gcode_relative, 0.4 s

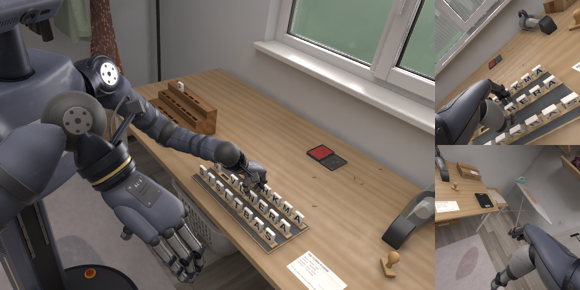R 513 -203 1225, 0 0 -100, 100 0 0, 96, tips 15 -12 123, 21 106 124, 4 106 125, -13 107 122, -28 104 102. L 538 356 882, 4 7 -100, -53 -85 -8, 25, tips 15 -27 124, 24 -66 125, 6 -67 125, -10 -40 66, -22 -39 59. Base. Camera 680 -490 1646, -26 78 -58, 93 36 8

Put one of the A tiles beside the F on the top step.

T2 G91 G1 X39.5 Y-49.8 Z-22.4 A0.0 B0.0 C0.0 S24.6
